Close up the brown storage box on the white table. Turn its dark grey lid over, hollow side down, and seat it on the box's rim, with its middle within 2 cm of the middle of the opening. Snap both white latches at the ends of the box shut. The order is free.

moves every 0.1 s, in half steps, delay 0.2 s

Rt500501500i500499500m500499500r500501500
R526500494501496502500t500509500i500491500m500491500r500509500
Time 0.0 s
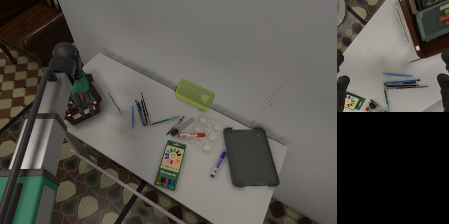C559 R427695382500600500476500597126t518426647i518574647m482574647r482426647e428634357

R566500486504488505500t500512500i500488500m500488500r500512500
R597500480505482506500t500511500i500489500m500489500r500511500
R611500478505480506500t500507499i500490499m500490499r500510499
R616500478507478505500t500505500i500489500m500489500r500511500
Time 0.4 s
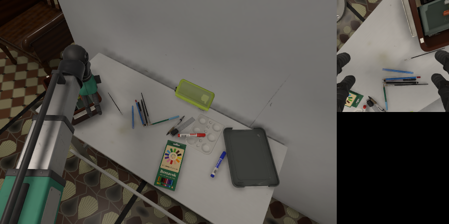C559 R442695379496600503466496594105t518439647i518560647m482560647r482440647e440634353

R621498475507478505500t500505500i500489500m500489500r500511500
R623498474508478507500t500506500i500488500m500488500r500512500
R623498474510478506500t500508500i500489500m500489500r500511500
R623498474509478505500t500508500i500489500m500489500r500511500
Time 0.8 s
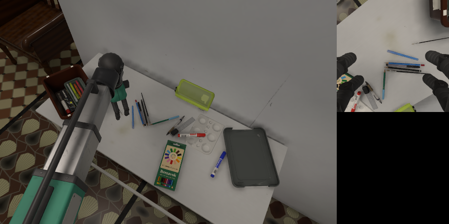C559 R466695375490599507453489588087t518445647i518548647m482548647r482452647e466634346

R624498476509478505500t500509500i500488500m500488500r500512500
R626498475509478505500t500509500i500488500m500488500r500512500
R625496473511476504500t500509500i500488500m500488500r500512500
R625494473511476504500t500511500i500488500m500488500r500512500
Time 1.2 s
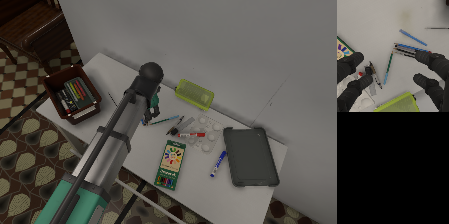C559 R497694368483598513438480576058t518458647i518532647m482532647r482468647e493634339

R626494475510478502500t500512500i500488500m500488500r500511500
R626496475510478502500t500512500i500494500m500494500r500506500
R624494476511478504500t500512500i500496500m500496500r500504500
R626494475511478504500t500504499i500493498m500493498r500507498
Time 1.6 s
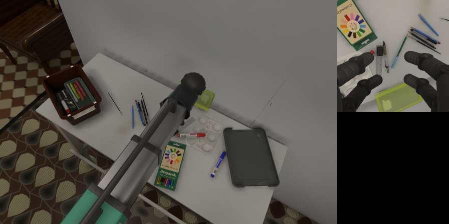C559 R521693363479596517428473563034t518471647i518521647m482521647r482478647e520633332

R625494473511478504500t500512496i500479492m500479492r500521492
R623494474512478503500t500504499i500496499m500496499r500504499
R624494476512480501500t500512496i500488495m500488495r500512495
R626494475512480501500t500498502i500511504m500511504r500489504
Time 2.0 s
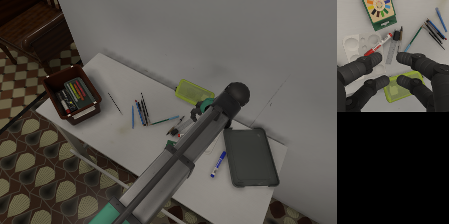C559 R549691358472594522419465548009t518483644i518508643m482508643r482492643e549633326

R626492475514478502500
R625492473514478502500
R624492476514480502500i500505501m500505501
R624492476513480500500
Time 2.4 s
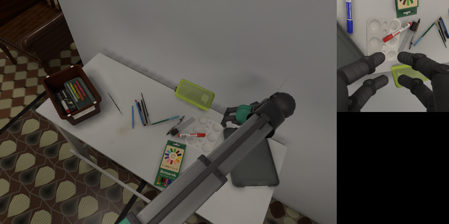C559 R580689352466590527413459528021t518481646i518518646m482518646r482482646e578633320

R624492476513480500500
R623490474514480502500
R621490475516482501500
R618490477515482499500
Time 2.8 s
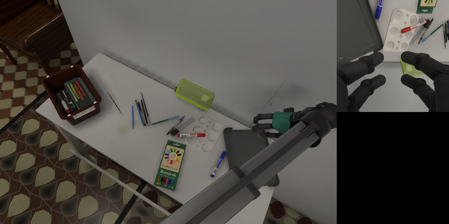C559 R604687347461587530411456511022t518481646i518519646m482519647r482481647e607633314

R613490477513482500500
R607492478513484500500
R597492480513486500500
R566494486509490500500
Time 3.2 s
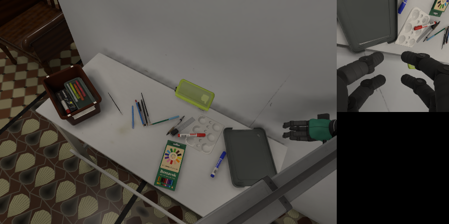C559 R629685342456583534411456494022t518481646i518519646m482519647r482481647e634633309

R527498496
hold
hold
hold
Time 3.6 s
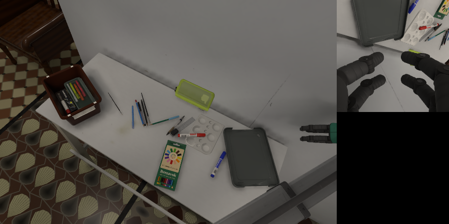C559 R638684340455582536411456489022t518481646i518519646m482519647r482481647e643633307

R500500500
R500502500
R500506500
R500514500e500514500
R500524500e500524500
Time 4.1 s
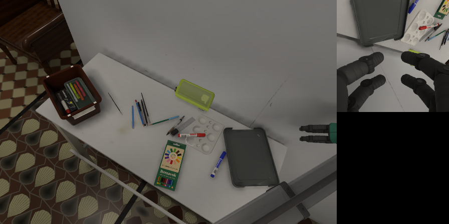C559 R638684340455582536411456489022t518481646i518519646m482519647r482481647e643634307

R500534500e500534500
R500544500e498540501
R500552500e496544502
R500558500e494544505
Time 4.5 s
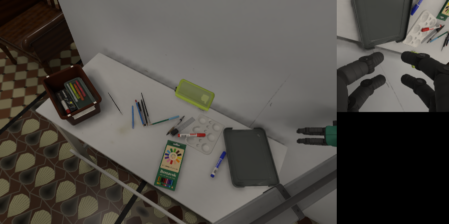C559 R638693340455582535411456489022t518481646i518519646m482519647r482481647e643641307

R500556500e495544504
R500552500e498542501
R502552499e500542500
R502552499e500542500
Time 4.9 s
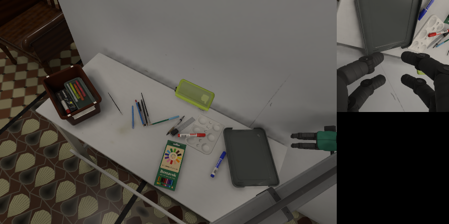C559 R638703340456583535410457489022t518481646i518519646m482519647r482481647e642651307

R500552500e498542501
R500552500e498542501
R500550500e498542501
R500550500e500542500
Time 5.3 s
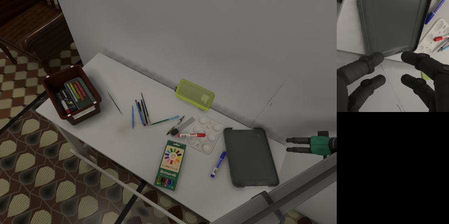C559 R638713340456583535410457489023t518481646i518519646m482519647r482481647e642661307

R500554500e498542501
R500552500e498542501
R500552500e498544501
R500550500e500542500
